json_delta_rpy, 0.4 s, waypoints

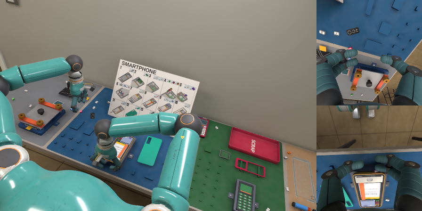R 340 66 21, 0 0 -100, 0 100 0, 23, tips 0 -21 130, 12 19 130, -12 19 131. L 537 323 109, -4 1 -100, -96 -27 4, 47, tips 0 33 130, 12 -32 131, -12 -32 131. Base. Camera -161 -262 881, 73 20 -65, 34 -94 9

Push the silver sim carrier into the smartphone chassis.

{"right": {"position": {"x": -11.0, "y": -1.7, "z": 4.1}, "rotation": {"roll": -0.1, "pitch": 0.0, "yaw": -0.1}, "thumb": {"thumb_x": 0.0, "thumb_y": 0.4, "thumb_z": -0.4}, "index": {"index_x": 0.0, "index_y": -0.6, "index_z": 0.2}, "middle": {"middle_x": 0.0, "middle_y": -0.1, "middle_z": 0.3}}, "left": {"position": {"x": 0.1, "y": 0.2, "z": -0.2}, "rotation": {"roll": 0.0, "pitch": -0.1, "yaw": -0.1}, "thumb": {"thumb_x": 0.0, "thumb_y": 0.0, "thumb_z": -0.1}, "index": {"index_x": 0.0, "index_y": -0.3, "index_z": 0.5}, "middle": {"middle_x": 0.0, "middle_y": 0.2, "middle_z": 0.0}}, "base": {"forward": -0.1, "left": -0.1, "turn_left": 0.0}}
